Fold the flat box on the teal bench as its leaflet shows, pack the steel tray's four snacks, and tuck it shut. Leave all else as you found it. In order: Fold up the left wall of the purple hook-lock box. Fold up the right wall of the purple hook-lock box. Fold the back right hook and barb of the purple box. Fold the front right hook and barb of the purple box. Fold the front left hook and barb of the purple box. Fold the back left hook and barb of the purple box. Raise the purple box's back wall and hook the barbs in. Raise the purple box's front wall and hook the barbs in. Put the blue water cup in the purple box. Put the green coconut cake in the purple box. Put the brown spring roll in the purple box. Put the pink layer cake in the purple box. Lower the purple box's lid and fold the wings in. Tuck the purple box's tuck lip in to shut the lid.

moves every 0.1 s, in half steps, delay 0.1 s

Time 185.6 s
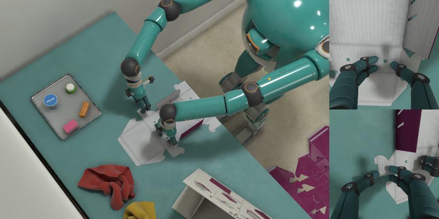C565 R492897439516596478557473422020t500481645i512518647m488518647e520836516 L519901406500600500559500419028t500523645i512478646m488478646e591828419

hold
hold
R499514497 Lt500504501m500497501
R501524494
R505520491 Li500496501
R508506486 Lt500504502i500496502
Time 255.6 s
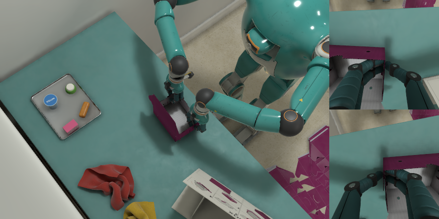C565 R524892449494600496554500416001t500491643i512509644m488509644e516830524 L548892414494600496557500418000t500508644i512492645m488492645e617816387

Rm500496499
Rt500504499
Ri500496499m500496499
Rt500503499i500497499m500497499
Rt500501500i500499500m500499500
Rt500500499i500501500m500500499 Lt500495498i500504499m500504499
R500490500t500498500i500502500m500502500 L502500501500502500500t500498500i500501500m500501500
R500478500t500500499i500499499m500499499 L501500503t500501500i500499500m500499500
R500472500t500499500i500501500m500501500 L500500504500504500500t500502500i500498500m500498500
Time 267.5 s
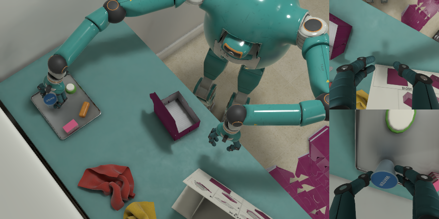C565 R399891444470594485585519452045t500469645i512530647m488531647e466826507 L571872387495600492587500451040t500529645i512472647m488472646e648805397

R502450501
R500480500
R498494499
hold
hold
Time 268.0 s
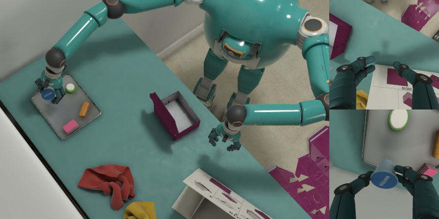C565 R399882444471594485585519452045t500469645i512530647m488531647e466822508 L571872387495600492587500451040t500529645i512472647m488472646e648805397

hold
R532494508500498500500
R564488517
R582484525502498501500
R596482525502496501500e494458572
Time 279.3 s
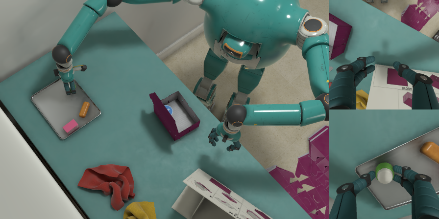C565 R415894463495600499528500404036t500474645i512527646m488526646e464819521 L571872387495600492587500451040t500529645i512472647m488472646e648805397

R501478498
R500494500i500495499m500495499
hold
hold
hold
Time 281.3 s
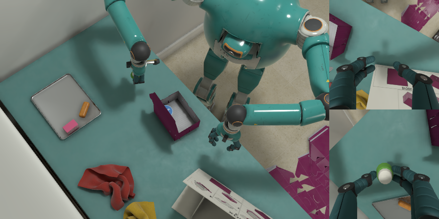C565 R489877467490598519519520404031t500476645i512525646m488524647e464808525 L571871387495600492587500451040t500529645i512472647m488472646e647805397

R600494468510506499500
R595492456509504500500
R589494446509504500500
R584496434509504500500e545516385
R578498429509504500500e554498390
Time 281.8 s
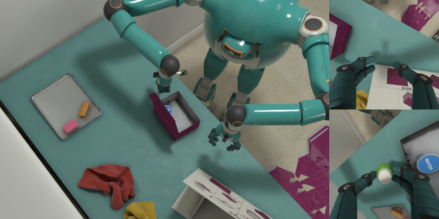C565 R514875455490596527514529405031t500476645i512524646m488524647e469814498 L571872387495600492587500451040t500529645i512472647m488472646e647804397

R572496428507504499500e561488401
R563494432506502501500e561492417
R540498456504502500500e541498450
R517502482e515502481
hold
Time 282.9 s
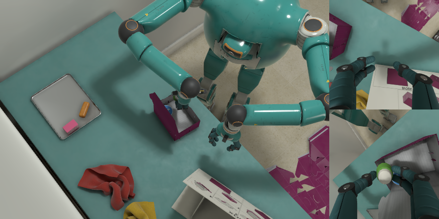C565 R530874439491594533512534407031t500476645i512524646m488524647e484813473 L571872387495600492587500451040t500529645i512472647m488472646e648805397

R500540500
R501550498
R501550498
R501550498
R500548500
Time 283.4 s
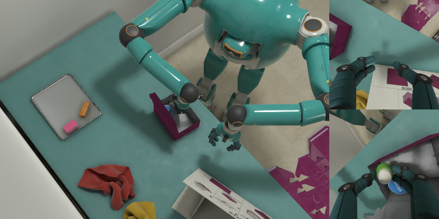C565 R530885439490594534512534407031t500476645i512524646m488524647e484819473 L571872387495600492587500451040t500529645i512472647m488472646e648805397

R500542500
R500538500
R503536499
R500532500t500506499i500496500m500495499
R500520500t500502500i500499500m500498500
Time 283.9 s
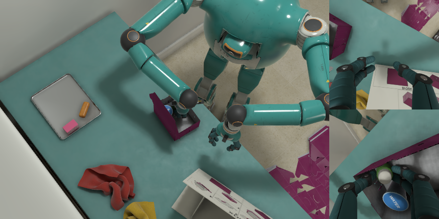C565 R530896439490594533512534407031t500476645i512524646m488524647e485825472 L571872387495600492587500451040t500529645i512472647m488472646e648805397

Rt500499500i500501500m500501500
Rt500498500i500502500m500502500
Rt500497500i500503500m500503500
Rt500496500i500504500m500504500
Rt500492500i500507500m500508500
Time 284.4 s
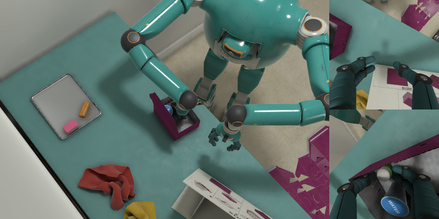C565 R530898439490594533512534407037t500473646i512527646m488527647e485827472 L571872387495600492587500451040t500529645i512472647m488472646e648805397

hold
Ri500504500
Ri500502500
R500496500t500499500
R500472500i500501500
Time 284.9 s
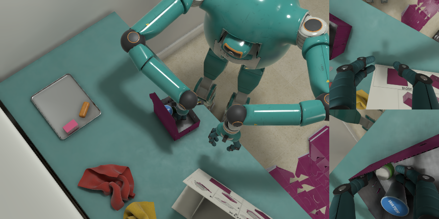C565 R530898439490594533512534407051t500466646i512533646m488534647e485827472 L571872387495600492587500451040t500529645i512472647m488472646e648805397

R500442500
R499420502e494450503
R495412504i500499500m500499500
R481422522497492501500
R462446541496484500500
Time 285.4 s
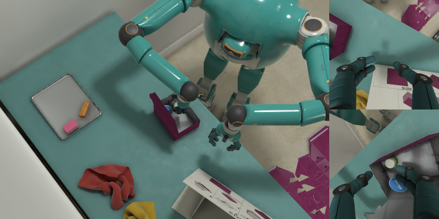C565 R529880439490594532512533407051t500465646i512533646m488534647e484818473 L571872387495600492587500451040t500529645i512472647m488472646e648805397

R440476559494476499500
R425498566492470498500
R416508566490466497500
R411510558492468498500
R405510548493468496500e462478614
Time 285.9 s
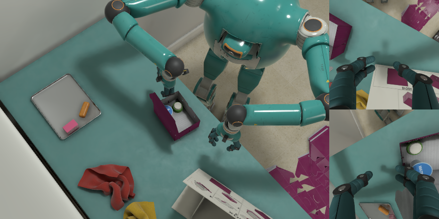C565 R511876455485596522537526411051t500465646i512533646m488533647e471812494 L571872387495600492587500451040t500529645i512472647m488472646e648805397

R399510538491468495500e474476614
R399512522491468495500e484482599
R396512507491466495500e493484583
R397512489492466493500
R394510476492466493500
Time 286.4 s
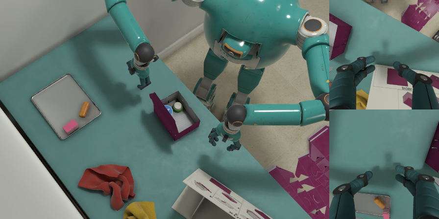C565 R484879462485598510563517424051t500465646i512533646m488533647e465807522 L571871387495600492587500451040t500529645i512472647m488472646e648805397

R398512465494468494500
R402510458492468493500
R405510452492466493500
R403510451492466493500
R405512448495466493500
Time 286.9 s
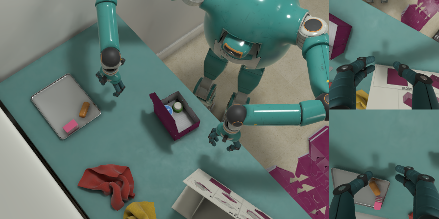C565 R457882452491600501584508446051t500465646i512533646m488533647e464808526 L571872387495600492587500451040t500529645i512472647m488472646e648805397

R409512445495466493500
R413512443495468493500e507528433
R419512448494472494500e510528428
R450508466496480498500e510518448
R481504485498490499500
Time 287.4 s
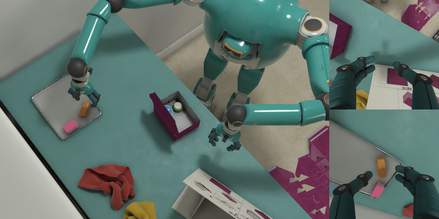C565 R433885439499600495596500471051t500465646i512533646m488533647e465816510 L571872387495600492587500451040t500529645i512472647m488472646e648805397

R496498495
hold
hold
R501500498
hold
hold
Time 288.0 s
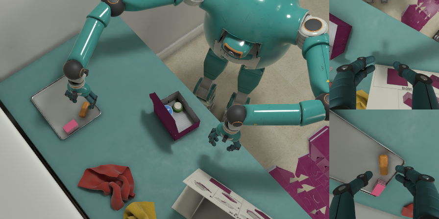C565 R432885438499600495596499473051t500465646i512533646m488533647e466817507 L571872387495600492587500451040t500529645i512472647m488472646e648805397

R497526496
R494550494
R496554495
R497538496
R500532500
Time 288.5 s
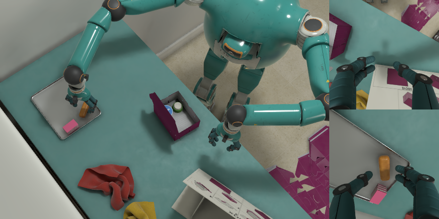C565 R431894437499600495596499473051t500465646i512533646m488533647e467821505 L571872387495600492587500451040t500529645i512472647m488472646e648805397

R500528500
R500520500
hold
hold
Rt500504500i500497500m500497500
Rt500504499m500497499
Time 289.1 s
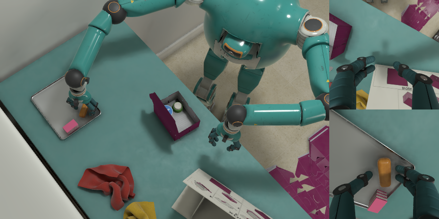C565 R431899437499600495596499473050t500465646i512533646m488533647e467824504 L571872387495600492587500451040t500529645i512472647m488472646e648805397

Rt500503500m500497500
Rt500503500i500498500m500497500
Ri500497500m500497500
Rt500505500i500495500m500495500
Rt500505500i500495500m500495500
Rt500505500i500495500m500495500
Rt500505500i500495500m500495500
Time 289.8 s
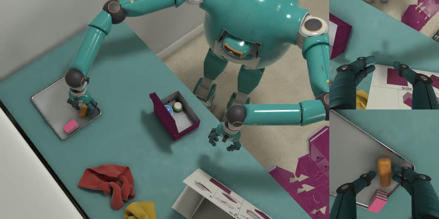C565 R431899437499600495596499473035t500473645i512526646m488526647e467824504 L571872387495600492587500451040t500529645i512472647m488472646e648805397

Rt500505500i500495500m500495500
Rt500505500i500495500m500495500
Rt500502500i500495500m500495500
Rt500502499i500499499m500498499
Rt500505498i500497499m500496499
Rt500509497i500495498m500495498
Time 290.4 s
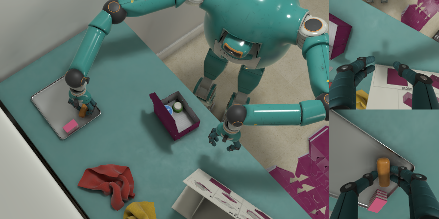C565 R431899437499600495596499473025t500478646i512520647m488520647e467824504 L571872387495600492587500451040t500529645i512472647m488472646e648805397

Rm500494498
R502498501t500508497i500494498m500493498
R502488501i500493498
R500474500t500507498
R498450499
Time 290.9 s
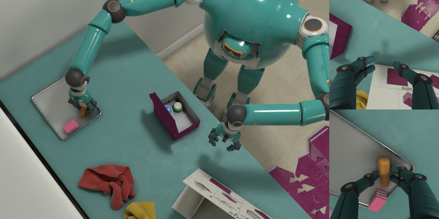C565 R432898437499600495596499473020t500481644i512519646m488519646e467824504 L571872387495600492587500451040t500529645i512472647m488472646e648805397

R500436500
R500450500
R500478500
R500494500
hold
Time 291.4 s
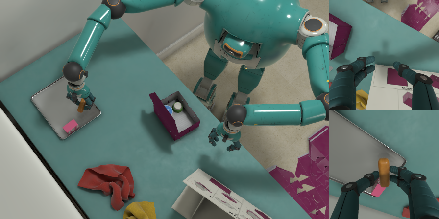C565 R432887437499600495596499473020t500482645i512518646m488518646e466819506 L571872387495600492587500451040t500529645i512472647m488472646e648805397

R500498500
hold
hold
R535492519502514501500e491476536
R572486540503528504500
R590482552504534505500
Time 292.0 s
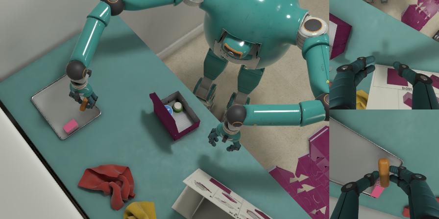C565 R436886440498600496594500466019t500482645i512518646m488518646e466817508 L571872386496600492587500451040t500529645i512472647m488472646e648805397

R592482553503534504500
R593482551503536504500
R591482550505536503500
R594482549505536503500
R595484548505536503500
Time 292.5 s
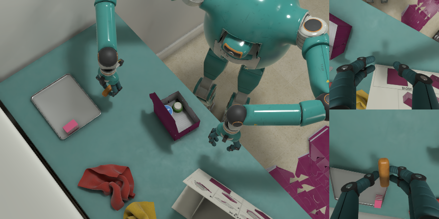C565 R461881453492600499578506438019t500482645i512518646m488518646e464808525 L571872387495600492587500451040t500529645i512472647m488472646e648805397

R595486543505534503500
R597486535506534501500
R598486524506536501500
R601488512506536501500e501498457
R601490494506536501500
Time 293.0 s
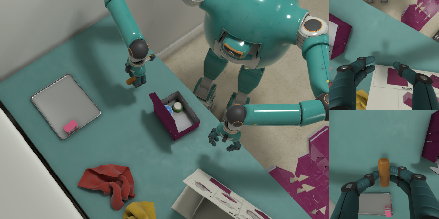C565 R487877462489599506554511417019t500482645i512518646m488518646e465806527 L571872387495600492587500451040t500529645i512472647m488472646e648805397

R599492477506536501500
R596498462506536501500
R588496448506534501500
R583498436507534499500
R577500431505536498500
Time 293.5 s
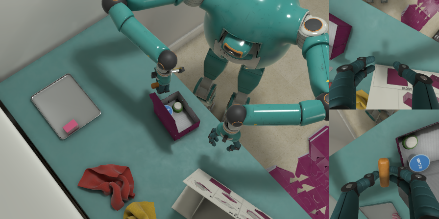C565 R513875452491599514525516404019t500482645i512518646m488518646e468810502 L571872387496600492587500451040t500529645i512472647m488472646e647805397

R573500426504536500500e550510400
R570500422504534500500e557506406
R566500422504534500500
R557500429505532498500
R538500452503520499500
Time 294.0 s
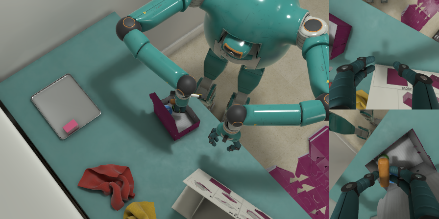C565 R531875432496598522492521403019t500482645i512518646m488518646e482813476 L571872387495600492587500451040t500529645i512472647m488472646e648805397

R514500478500508500500
R503500495
R501500498
R501500498498500499500
hold
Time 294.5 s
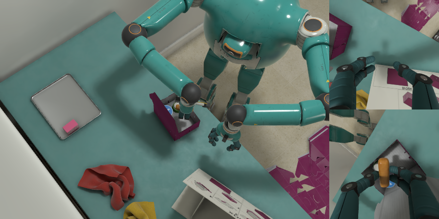C565 R535876427498597522486522403019t500482645i512518646m488518646e487814470 L571872387495600492587500451040t500529645i512472647m488472646e648805397

hold
R500522500
R500542500
R500550500
R499548497500502500500
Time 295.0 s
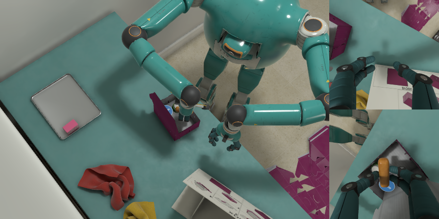C565 R535881427498598522486522403019t500482645i512518646m488518646e487817470 L571872387495600492587500451040t500529645i512472647m488472646e648805397

R501550498
R501550498t500507498i500495499m500494498
R500544500
R500538500
R500534500e504512497
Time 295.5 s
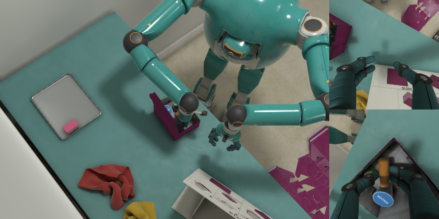C565 R535894426499597522485522404019t500482645i512518646m488518646e488824469 L571872387495600492587500451040t500529645i512472647m488472646e648805397

R500532500t500505499i500496499m500495499e504510497
R501520498t500502500i500499500m500498500
Rt500499500i500501500m500501500
R500500500t500498500i500502500m500502500
Rt500497500i500503500m500503500
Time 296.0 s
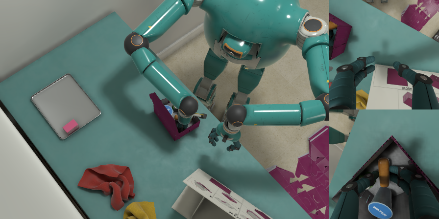C565 R535899426498597522486522403022t500480646i512519647m488519647e489827469 L571872387495600492587500451040t500529645i512472647m488472646e648805397

Rt500496500i500504500m500504500
hold
hold
hold
hold
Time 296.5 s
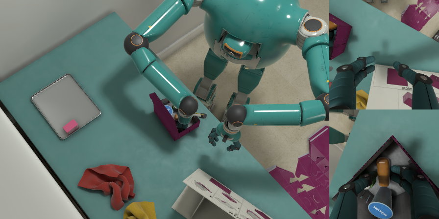C565 R535899426498597522486522403031t500476646i512523647m488523647e488827469 L571872387495600492587500451040t500529645i512472647m488472646e648805397

R500494500
R500470500
R500442500
R499420502
R499408502t500496500i500503500m500504500
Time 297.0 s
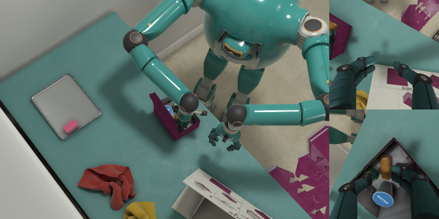C565 R535891426499598522485522403031t500476646i512524647m488523647e488824469 L571872387495600492587500451040t500529645i512472647m488472646e648805397

R494408506499496502500t500495500i500505500m500505500
R490414510498494504500t500497500i500503500m500503500e491446511
R481422514495490504500t500492500i500508500m500508500
R475430521495488504500t500496500i500504500m500504500
R470434522495486504500t500494500i500506500m500506500
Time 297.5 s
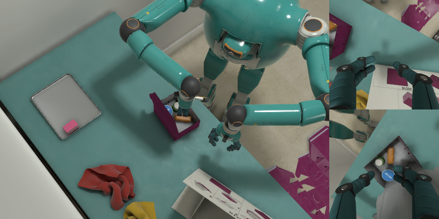C565 R532868429495598519490518402045t500469646i512530647m488530647e485810472 L571872387495600492587500451040t500529645i512472647m488472646e648805397

R466436520494486506500t500496500i500504500m500504500
R460440519493486505500
R455442519493486505500e478456545
R447448517494486503500e479450550
R441456511494486503500e480464548
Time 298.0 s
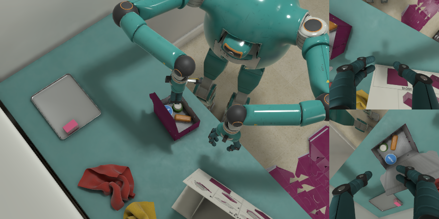C565 R521851434489599512502512401054t500464646i512535647m488535647e479800482 L571872387495600492587500451040t500529645i512472647m488472646e648805397

R434468507493486505500e477482549
R429478504493486505500e478490547
R427490501494486503500
R424500497494486503500
R427508492492486502500
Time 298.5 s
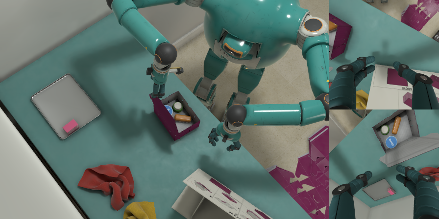C565 R502845436485599504515506401054t500464646i512535647m488535647e474795496 L571872387495600492587500451040t500529645i512472647m488472646e648805397

R427514487491486504500
R428522486491486504500
R431526485492486502500
R431528485492488502500
R432530483492486502500
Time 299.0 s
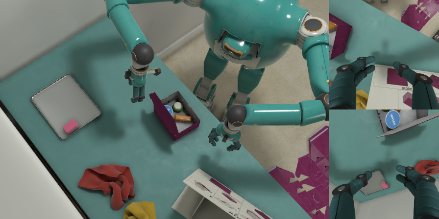C565 R483850432483598495528500404054t500464646i512535647m488535647e469799505 L571872387495600492587500451040t500529645i512472647m488472646e648805397

R434532482490486501500
R434532482490486501500
R433532481489486503500
R434534479492486502500
R435534480492486502500
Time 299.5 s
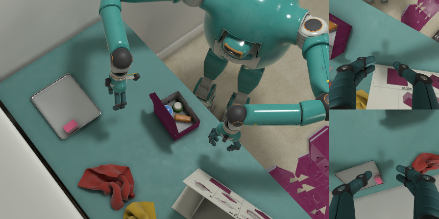C565 R465859428483597484541493409054t500464646i512535647m488535647e467803511 L571872387495600492587500451040t500529645i512472647m488472646e648805397

R435534480490486501500
R434534482490486501500
R435536485490486501500
R435536485490486501500
R435536485491484500500
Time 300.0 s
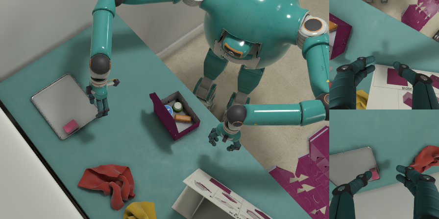C565 R447868423485596475553487416054t500464646i512535647m488535647e466809512 L571872387495600492587500451040t500529645i512472647m488472646e648805397

R435538485491484500500
R435538485490486501500
R434538487490486501500
R433540488491486500500
R440540490493486501500
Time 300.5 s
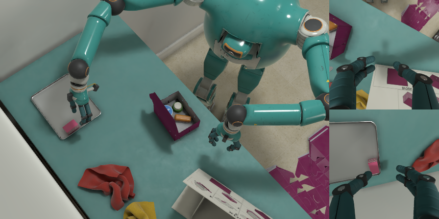C565 R429878420489593466564480426054t500464646i512535647m488535647e466816508 L571872387495600492587500451040t500529645i512472647m488472646e648805397

R446536491493488501500
R464522494495492502500
R483510498497496501500
hold
R498502499
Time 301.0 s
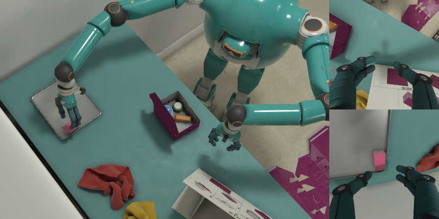C565 R420885418493592461570477432054t500464646i512535647m488535647e468824501 L571872387495600492587500451040t500529645i512472647m488472646e648805397

hold
hold
hold
hold
R501526503500496500500
R501550503500494500500
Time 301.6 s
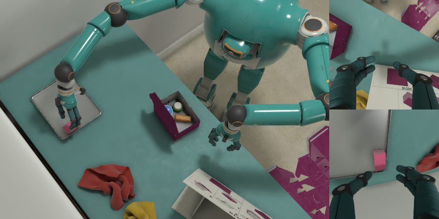C565 R420885418492592461570477432054t500464646i512535647m488535647e468824500 L571872387495600492587500451040t500529645i512472647m488472646e648805397

R501554503e503520495
R500538500
R500532500
R500530500
R500518500
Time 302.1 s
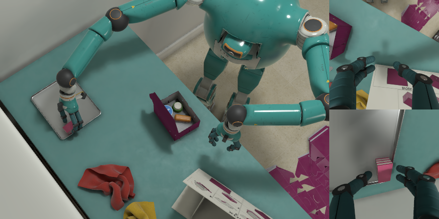C565 R420897419493592461571477434054t500464646i512535647m488535647e469829499 L571872387495600492587500451040t500529645i512472647m488472646e648805397

hold
hold
Rt500501500
Rt500504500i500497500m500497500
Rt500507499i500494499m500494499
Rt500509499i500492499m500492499
